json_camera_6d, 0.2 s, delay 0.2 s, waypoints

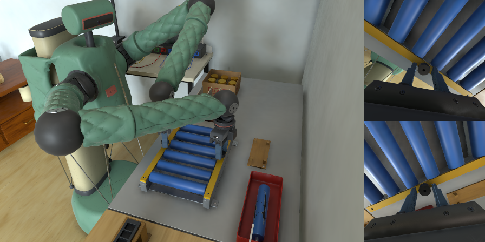R 146 115 1043, 3 83 56, 53 -48 70, 39. L -66 78 1111, 2 83 56, 6 55 -83, 39. Base. Camera 760, -3 -83 -55
{"right": {"position": [0.146, 0.115, 1.043], "rotation": [-0.846, -0.278, 0.455, 0.532, -0.482, 0.696], "gripper": 0.039}, "left": {"position": [-0.066, 0.078, 1.111], "rotation": [0.998, -0.053, 0.042, 0.064, 0.554, -0.830], "gripper": 0.039}, "base": [0.000, 0.000, 0.000]}

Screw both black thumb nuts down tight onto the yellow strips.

{"right": {"position": [0.146, 0.114, 1.042], "rotation": [-0.994, 0.078, -0.074, -0.105, -0.552, 0.827], "gripper": 0.014}, "left": {"position": [-0.066, 0.077, 1.110], "rotation": [0.743, -0.385, 0.548, 0.669, 0.402, -0.625], "gripper": 0.017}, "base": [0.000, 0.000, 0.000]}
